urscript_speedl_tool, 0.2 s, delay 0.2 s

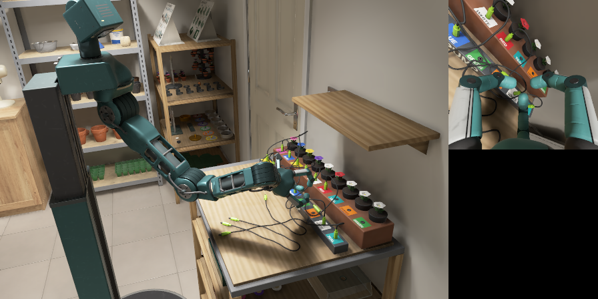R 244 653 1033, 82 49 28, 47 -32 -82, 26, tips 0 -22 136, 19 11 137, -18 11 137. Base. Camera 808, -2 43 90, 100 5 0

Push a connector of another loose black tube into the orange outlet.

speedl(in_tool([0.024, 0.004, 0.048, -0.06, -0.31, 0.19]), a=5)
rq_move(210)
set_thumb([0.000, 0.000, 0.000])
set_index([0.000, 0.000, 0.000])
set_middle([0.000, 0.000, 0.000])
set_base([0.000, 0.000, 0.00])
